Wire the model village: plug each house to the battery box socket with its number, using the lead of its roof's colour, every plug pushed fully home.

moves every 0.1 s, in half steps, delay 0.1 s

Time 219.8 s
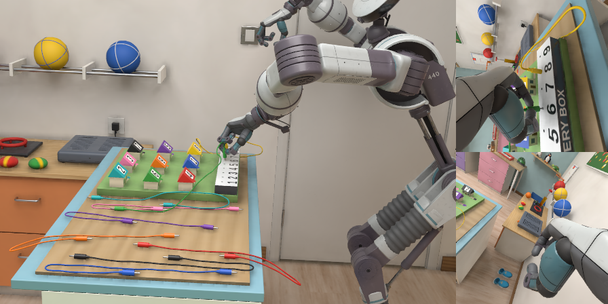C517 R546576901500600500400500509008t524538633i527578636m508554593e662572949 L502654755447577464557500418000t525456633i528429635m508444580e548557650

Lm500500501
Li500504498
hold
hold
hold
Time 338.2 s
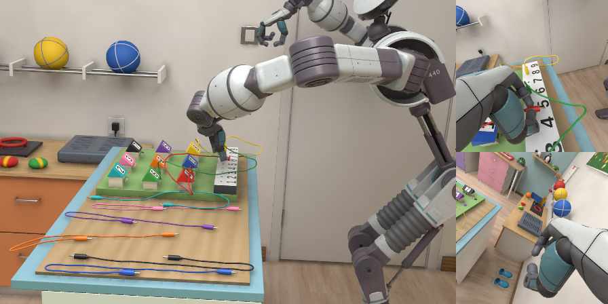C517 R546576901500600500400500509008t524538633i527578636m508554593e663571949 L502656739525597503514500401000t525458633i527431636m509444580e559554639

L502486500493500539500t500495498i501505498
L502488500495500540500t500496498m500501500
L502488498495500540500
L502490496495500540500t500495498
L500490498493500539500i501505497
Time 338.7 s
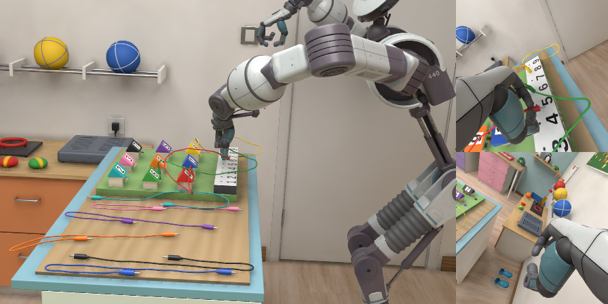C517 R546576901500600500400500509008t524538633i527578636m508554593e662572949 L501653738490599499514500401000t524457633i527431636m509445580e567545634

L500492498494500536500
L498494500494500534500e498408536
L502496496497502528500t500493497i501507496m500499499e492408547
L504496496498502520500e502450520
L503498494496500516500t501492497i502508496e511504489
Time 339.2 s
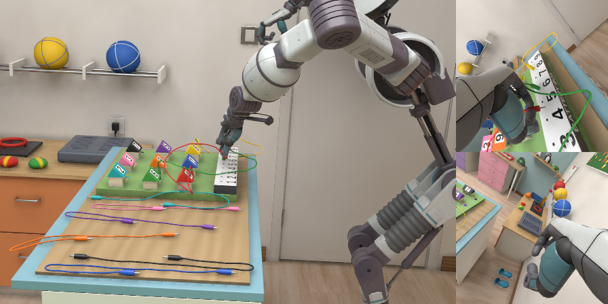C517 R546576901500600500400500509008t524538633i527578636m508554593e662571949 L501651738464593496513500401000t524457633i527431636m509444579e568528640

L498498496496500516500i502507496e518544464
L496498496498500516500t500495498i501505497e523560454
L499498494498500520500
L499498492497500530500t500496498i500505498
L496498485496500534500t500495498m500501501
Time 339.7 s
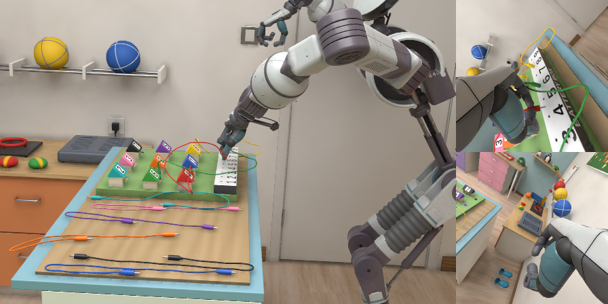C517 R546576901500600500400500509008t524538633i527578636m508554593e662571949 L500650737449586493513500401000t524457633i528431636m509444579e575545628

L494500479497500530500t501494498i501506497m500501500
L492500481497500522500t500495498
Lt500496498i501505497
L498502498500500504500m500500501
hold
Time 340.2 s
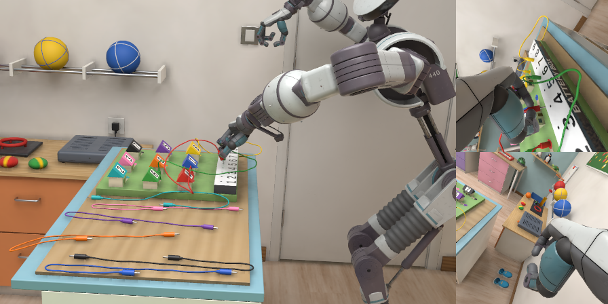C517 R546576901500600500400500509008t524538633i527578636m508554593e662571949 L498650733436577492513500401000t524457634i527431636m509445579e582557621

hold
L504510498
L506520499
L502524500
L496516504
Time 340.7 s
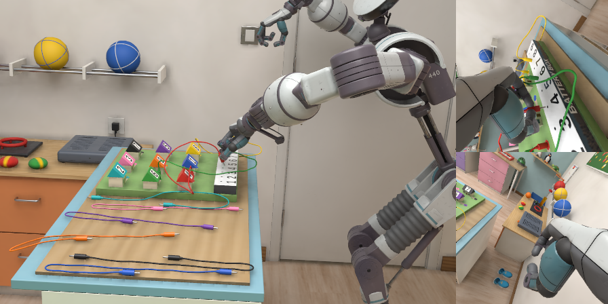C517 R546576901500600500400500509008t524538633i527578636m508554593e662571949 L499653733436577492513500401000t524457634i527431636m509445580e582559621

L491512505
L491506505
L496506504
L500506502
L504506498
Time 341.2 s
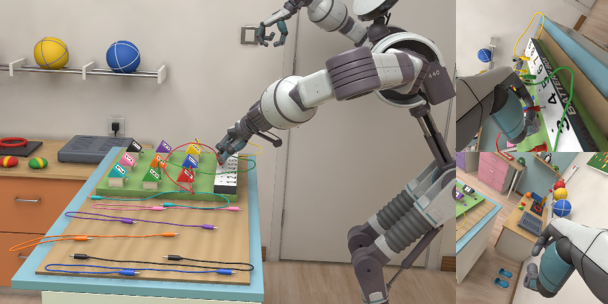C517 R546576901500600500400500509008t524538633i527578636m508554593e662571949 L497655734436577492513500401000t524458634i527431636m509445580e579560622

L506504499
L508502499t501495498
L508500499t502494498i501506497
L510500499t502493497i501507496m500500499
L512502499i501508496
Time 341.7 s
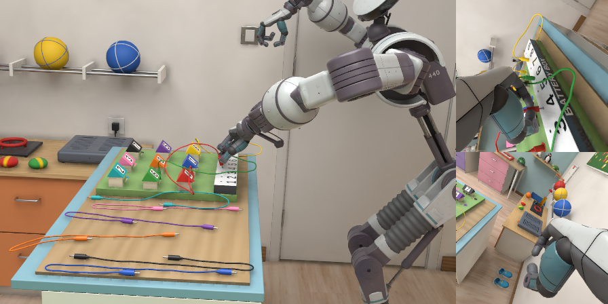C517 R546576901500600500400500509008t524538633i527578636m508554593e662571949 L499655734436577492513500401000t523457633i527431636m509445580e581560622

L514502498t502492497
L512502497t502491496i502509495
L508502499
hold
hold
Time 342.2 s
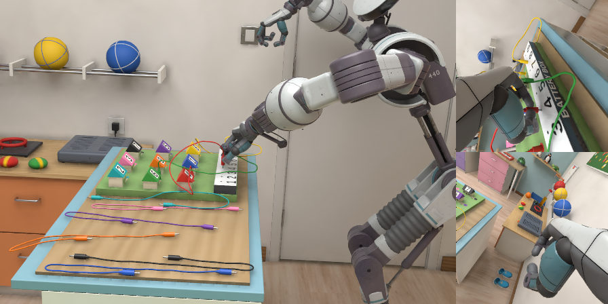C517 R546576901500600500400500509008t524538633i527578636m508554593e662571949 L501655734436577492513500401000t524457633i527431637m509445579e582561621

hold
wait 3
Lt502487494i502513492
Lt502484492i503516490
L500506498
L500510498
